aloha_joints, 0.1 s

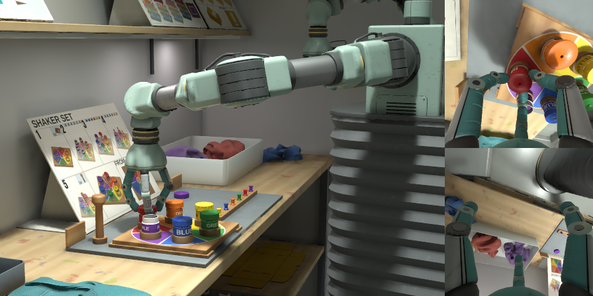R joints -27 133 28 114 -81 84 105, 409 -325 306, 0 0 -100, 0 100 0, 142, tips 0 -82 147, 71 41 147, -71 41 147. L joints 80 65 -92 82 -120 92 -129, 494 479 73, 2 -1 -100, -49 -87 0, 37, tips 0 28 146, 18 -16 145, -27 -5 146. Torso joints 396. Base. Camera -368 1642 447, 49 -86 -16, -87 -50 0
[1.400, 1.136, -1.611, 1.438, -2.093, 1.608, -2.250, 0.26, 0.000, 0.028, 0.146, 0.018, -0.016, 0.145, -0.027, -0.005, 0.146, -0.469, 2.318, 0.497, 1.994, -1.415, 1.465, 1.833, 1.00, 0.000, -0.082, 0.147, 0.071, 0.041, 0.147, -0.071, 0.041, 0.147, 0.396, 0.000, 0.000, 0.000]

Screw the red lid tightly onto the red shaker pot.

[1.398, 1.141, -1.610, 1.446, -2.095, 1.606, -2.243, 0.29, 0.000, 0.031, 0.146, 0.020, -0.017, 0.145, -0.029, -0.006, 0.146, -0.467, 2.317, 0.496, 1.996, -1.416, 1.466, 1.835, 1.00, 0.000, -0.082, 0.147, 0.071, 0.041, 0.147, -0.071, 0.041, 0.147, 0.396, 0.000, 0.000, 0.000]
